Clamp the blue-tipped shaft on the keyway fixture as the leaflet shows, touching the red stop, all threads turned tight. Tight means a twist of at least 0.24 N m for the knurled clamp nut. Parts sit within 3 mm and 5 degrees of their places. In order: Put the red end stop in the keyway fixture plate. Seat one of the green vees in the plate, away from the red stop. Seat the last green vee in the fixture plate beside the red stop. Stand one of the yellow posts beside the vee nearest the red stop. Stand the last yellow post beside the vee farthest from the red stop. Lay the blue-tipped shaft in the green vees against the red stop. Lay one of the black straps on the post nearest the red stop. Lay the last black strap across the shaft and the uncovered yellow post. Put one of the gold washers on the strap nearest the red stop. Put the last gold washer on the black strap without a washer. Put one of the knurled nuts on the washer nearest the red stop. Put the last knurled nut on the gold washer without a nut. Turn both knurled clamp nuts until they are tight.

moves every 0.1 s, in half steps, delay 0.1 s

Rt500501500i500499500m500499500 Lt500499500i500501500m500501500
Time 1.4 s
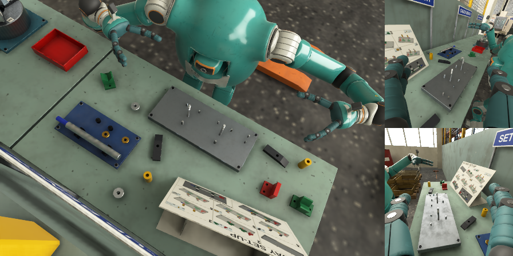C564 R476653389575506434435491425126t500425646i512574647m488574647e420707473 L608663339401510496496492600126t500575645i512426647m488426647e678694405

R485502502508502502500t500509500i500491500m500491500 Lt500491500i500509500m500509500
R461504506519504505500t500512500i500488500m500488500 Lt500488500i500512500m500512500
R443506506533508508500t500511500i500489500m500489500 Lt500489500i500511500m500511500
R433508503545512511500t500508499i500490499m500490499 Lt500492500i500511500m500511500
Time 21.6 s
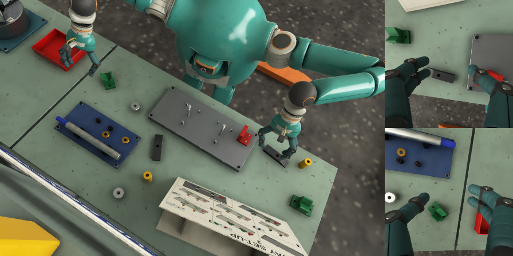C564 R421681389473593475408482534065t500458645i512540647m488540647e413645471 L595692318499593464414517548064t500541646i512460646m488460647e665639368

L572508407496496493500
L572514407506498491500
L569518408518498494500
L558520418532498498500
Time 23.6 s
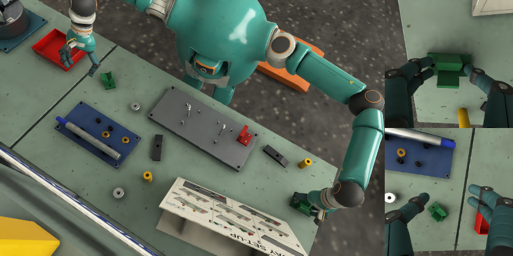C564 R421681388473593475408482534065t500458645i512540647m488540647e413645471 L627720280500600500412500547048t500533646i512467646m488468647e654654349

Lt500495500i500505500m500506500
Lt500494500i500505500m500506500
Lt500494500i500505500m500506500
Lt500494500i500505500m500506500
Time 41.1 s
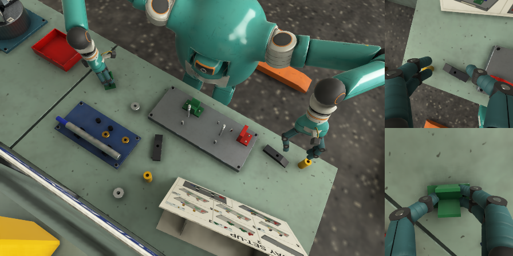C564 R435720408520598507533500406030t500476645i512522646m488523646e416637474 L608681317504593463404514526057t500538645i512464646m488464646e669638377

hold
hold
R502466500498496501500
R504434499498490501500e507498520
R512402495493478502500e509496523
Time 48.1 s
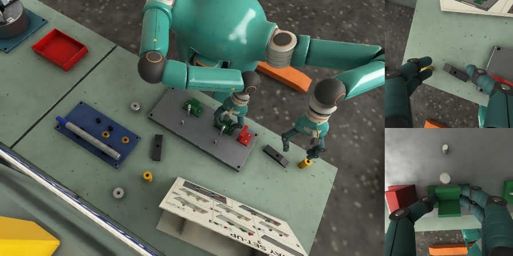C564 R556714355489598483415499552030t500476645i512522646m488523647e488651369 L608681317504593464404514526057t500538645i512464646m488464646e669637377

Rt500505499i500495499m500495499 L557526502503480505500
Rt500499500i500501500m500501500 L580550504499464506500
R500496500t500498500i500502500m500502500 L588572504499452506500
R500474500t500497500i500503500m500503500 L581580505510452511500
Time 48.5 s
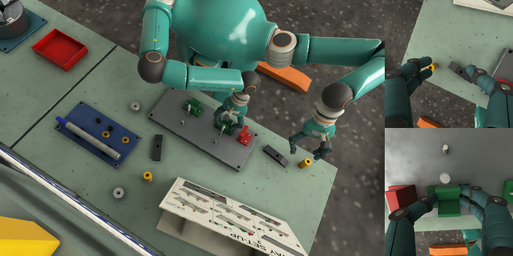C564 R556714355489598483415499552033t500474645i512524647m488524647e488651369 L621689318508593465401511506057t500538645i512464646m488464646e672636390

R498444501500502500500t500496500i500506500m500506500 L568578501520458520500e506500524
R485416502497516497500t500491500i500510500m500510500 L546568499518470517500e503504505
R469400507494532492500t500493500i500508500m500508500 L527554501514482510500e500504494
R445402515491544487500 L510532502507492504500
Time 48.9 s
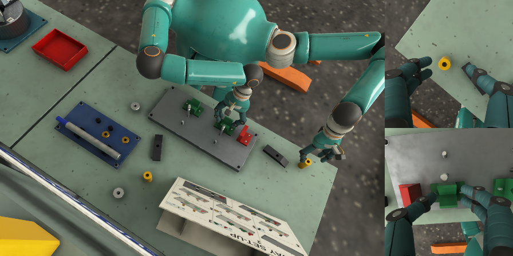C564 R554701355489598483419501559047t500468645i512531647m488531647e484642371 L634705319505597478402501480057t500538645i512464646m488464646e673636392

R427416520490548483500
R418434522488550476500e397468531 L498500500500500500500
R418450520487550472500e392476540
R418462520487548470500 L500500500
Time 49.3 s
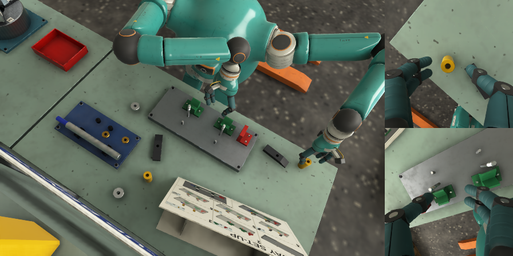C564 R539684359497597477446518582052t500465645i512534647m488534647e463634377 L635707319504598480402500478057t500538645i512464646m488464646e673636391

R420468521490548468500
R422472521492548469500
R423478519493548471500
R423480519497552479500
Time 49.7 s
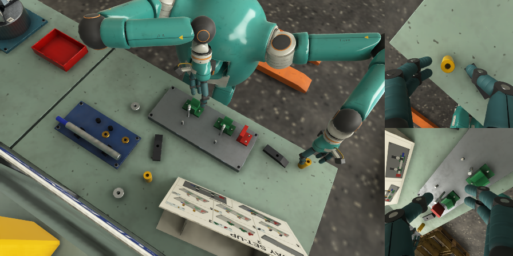C564 R522677364510594468484534593052t500465645i512534647m488534647e440635390 L635708319504598480402500478057t500538645i512464646m488464646e673636391

R422480521502556484500
R422482521505556487500e445486568
R421484519505558489500
R421486519505558489500
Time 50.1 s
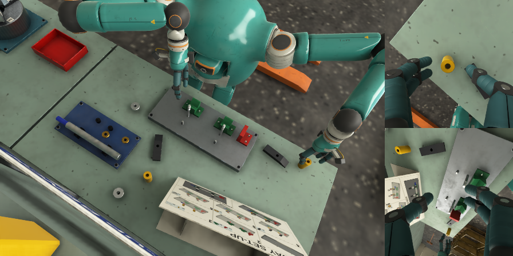C564 R505673368508593465526532591052t500465645i512534647m488534647e428633404 L635707319504598480402500478057t500538645i512464646m488464646e673636391

R423488519504558491500
R423490519502558490500
R420492521501558490500
R420494521501558490500
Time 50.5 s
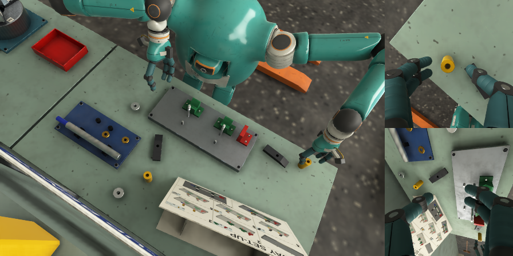C564 R488670372500594465565526571052t500465645i512534647m488534647e419633420 L635708319504598480402500478057t500538645i512464646m488464646e673636391

R420494521500556492500
R420496521500558492500e480498579
R420498521500558494500
R416498520500558498500
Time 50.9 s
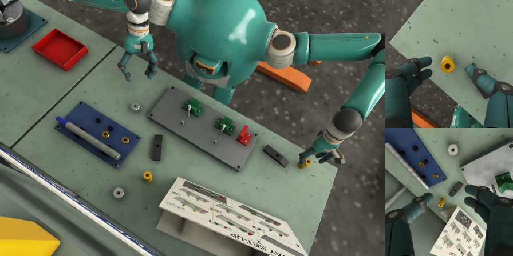C564 R471669376492594467590521537052t500465645i512534647m488534647e414634437 L635707319504598480402500478057t500538645i512464646m488464646e673636391

R414500519502558500500
R412504521500558500500
R407508524496558499500
R400512526492558498500
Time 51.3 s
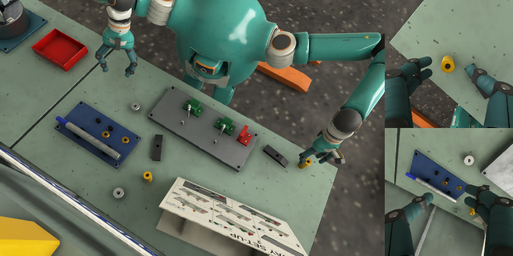C564 R452670381480594473598520496052t500465645i512534647m488534647e412636450 L635708319504598480402500478057t500538645i512464646m488464646e673636391

R396516527491556496500
R396526527489550493500
R400536526487546493500
R429542519489534495500
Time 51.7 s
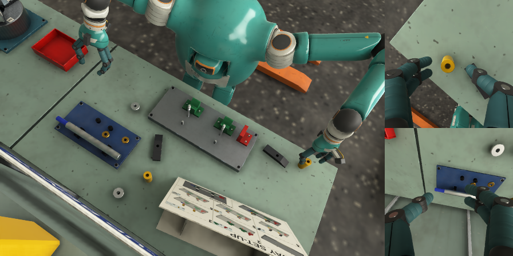C564 R429675386474593476589513457052t500465645i512534647m488534647e414637469 L635708319504598480402500478057t500538645i512464646m488464646e673636391

R460540510492520498500
R485526502498508500500
R496508501500502500500
hold
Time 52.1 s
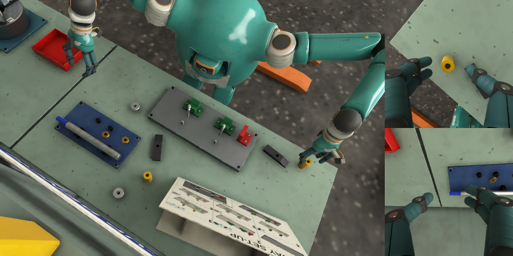C564 R421681388473593475583510445052t500465645i512534647m488534647e416637474 L635707319504598480402500478057t500538645i512464646m488464646e673636391

R502500500
L500504500t500496500i500504500m500504500
L501524502t500495500i500505500m500505500
L502544507t500495500m500505500
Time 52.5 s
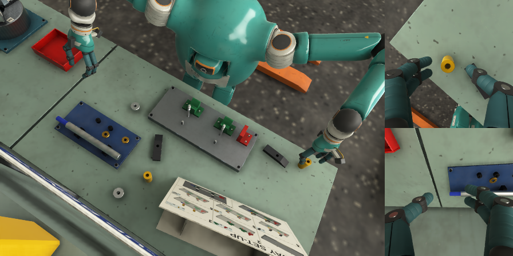C564 R421681388473593475583510445052t500465645i512534647m488534647e416637474 L635708319505598480402500478053t500536645i512466646m488465646e673636391

L500550506t500495500i500505500m500505500
L500544502t500495500i500505500m500505500
L500526500t500495500i500505500m500505500
Lt500495500i500505500m500505500
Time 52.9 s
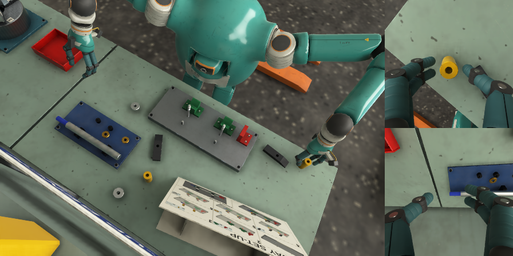C564 R421681388473593475583510445052t500465645i512534647m488534647e416637474 L635718320505598480402500478042t500530645i512472646m488471647e672636389

Lt500495500i500505500m500505500
Lt500495500i500505500m500505500
Lt500495500i500505500m500505500
Lt500495500i500505500m500505500
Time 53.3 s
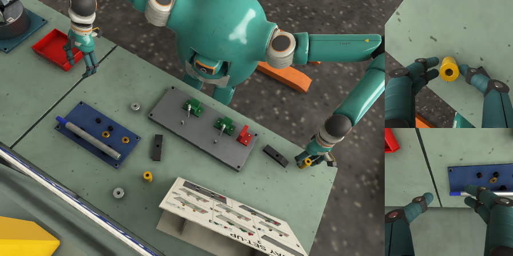C564 R421681388473593475583510445052t500465645i512534647m488534647e416637474 L635718320505598480402500478030t500524645i512477646m488477646e672636389

Lt500495500i500505500m500505500
Lt500501500i500505500m500505500
Lt500502500i500501500m500505500
Li500499500m500502500
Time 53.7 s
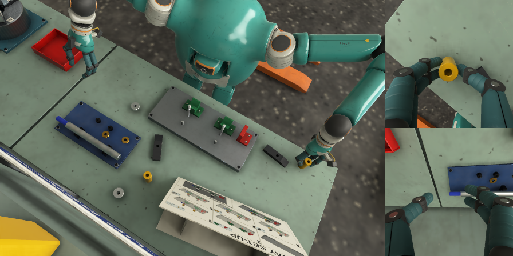C564 R421681388473593475583510445052t500465645i512534647m488534647e416637474 L635718320505598480402500478024t500523646i512482647m488483647e672636389

Lt500486496i500509497m500508497
Lt500475490i500517493m500516493
Lt500482493i500513495m500512495
Lt500482492i500514494m500514494
L500496500t500477490i500518493m500518493
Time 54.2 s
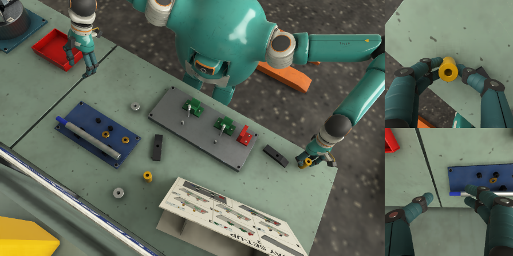C564 R421681388473593475583510445052t500465645i512534647m488534647e416637474 L635718320505598480402500478019t500519645i512483646m488484646e672636389

L500472500
L492444498498504500500
L465428493499510498500t500476489i500519492m500519492
L433426487497518495500
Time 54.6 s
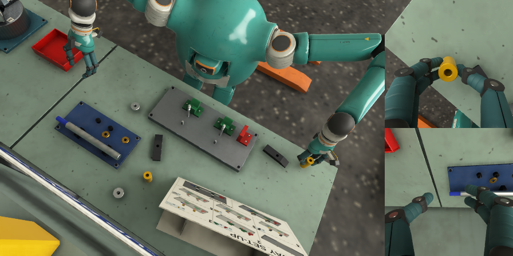C564 R421681388473593475583510445052t500465645i512534647m488534647e416637474 L634711320505598479402500480018t500519645i512483646m488484646e672635390

L409436483491526494500t500473486i500522490m500521490
L398452486483530494500t500470484i500525489m500524489
L393464491481532495500t500469483i500526488m500525488
L391470497481534495500
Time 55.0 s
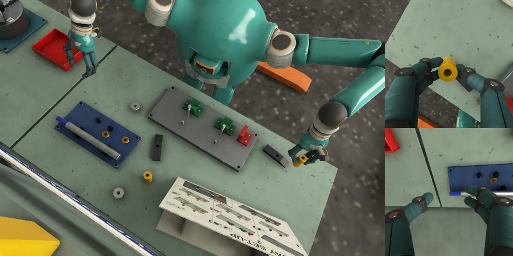C564 R421681388473593475583510445052t500465645i512534647m488534647e416637474 L614698316504595470400504499018t500518645i512483646m488484646e669638378

L389476504488538497500
L388480510496538499500
L388484519500540500500e450508421
L390488527502540500500
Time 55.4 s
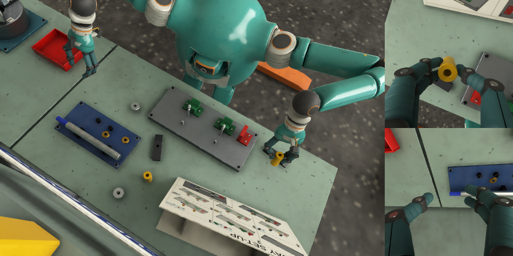C564 R421681388473593475583510445052t500465645i512534647m488534647e416637474 L590693317497593463404507526017t500518645i512483646m488484646e660641360

L393492537507538498500
L396500543514536495500
L398504550518536494500
L401510555521532491500e403506429
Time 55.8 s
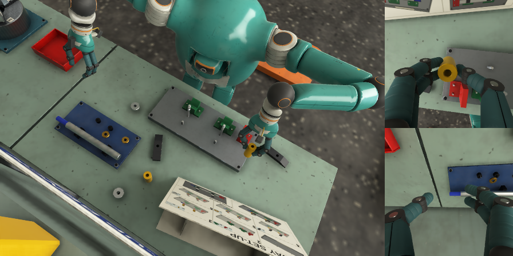C564 R421681388473593475583510445052t500465645i512534647m488534647e416637474 L566693325490595472415506552017t500518645i512483646m488484646e644642344

L409524557517528490500e400506439
L420536554510524492500
L448542540505518497500
L474538522502510500500
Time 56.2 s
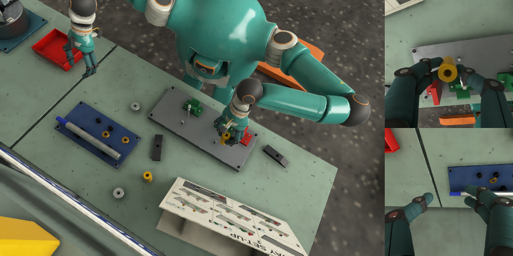C564 R421681388473593475583510445052t500465645i512534647m488534647e416637474 L548699336492598484427505568017t500518645i512483646m488484646e625645333

L492524508
hold
L500498500
hold
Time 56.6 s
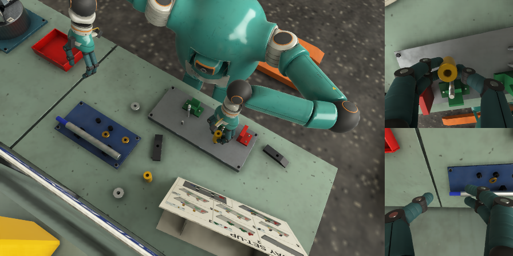C564 R421681388473593475583510445052t500465645i512534647m488534647e416637474 L546703338491598485429505570017t500518645i512483646m488484646e624647332

hold
L502502499502500500500
L504508499504500501500
L502510499
L502510500
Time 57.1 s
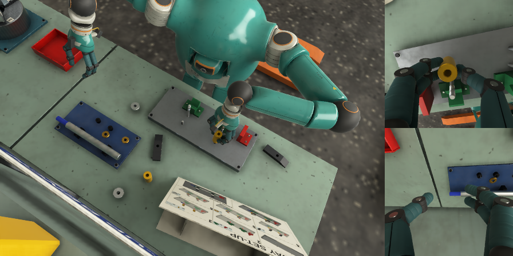C564 R421681388473593475583510445052t500465645i512534647m488534647e416637474 L546704338491599486429503570017t500518645i512483646m488484646e625648332

L500510500
L500510500
L500508500
L500508502
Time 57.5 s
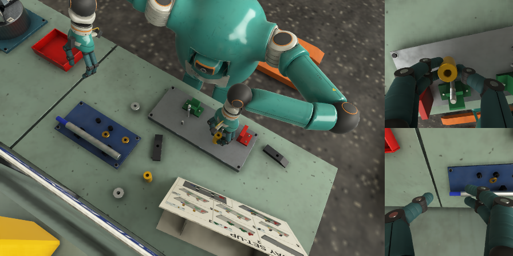C564 R421681388473593475583510445052t500465645i512534647m488534647e416637474 L546707338491599486429503570017t500518645i512483646m488484646e625649332

L500510502
L500510500
L500510500
L500510500
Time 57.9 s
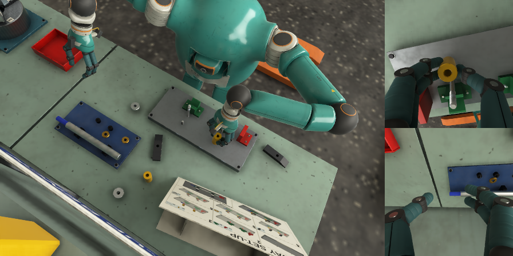C564 R421681388473593475583510445052t500465645i512534647m488534647e416637474 L546709338491599486429503570017t500518645i512483646m488484646e625650332

L500510500
L500510500
L500510500
L500508500
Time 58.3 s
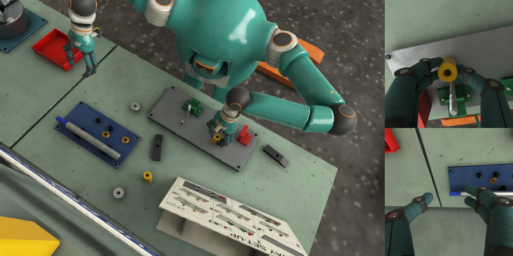C564 R421681388473593475583510445052t500465645i512534647m488534647e416637474 L546712338491599486429503570017t500518645i512483646m488484646e625652331

L500504500
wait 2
L498502500t500483492i500515494m500514494
Lt500498500i500502500m500502500
Lt500501500i500499500m500499500
Lt500502500i500498500m500498500
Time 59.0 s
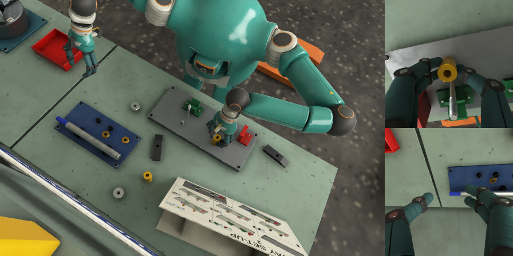C564 R421681388473593475583510445052t500465645i512534647m488534647e416637474 L546712338491599486429503570021t500520645i512481647m488482647e625652331

Lt500503500i500497500m500497500
L500502500t500507500i500493500m500492500
Lt500517500i500484500m500482499
Lt500514501m500484500
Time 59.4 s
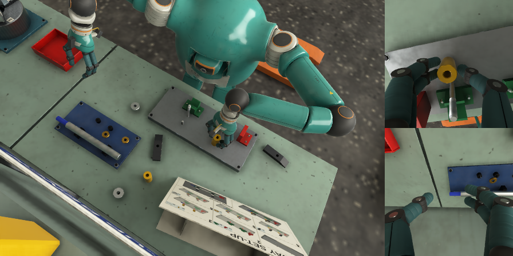C564 R421681388473593475583510445052t500465645i512534647m488534647e416637474 L546713338491599486429503570036t500527645i512474647m488474647e625652331

Lm500490500
hold
hold
hold
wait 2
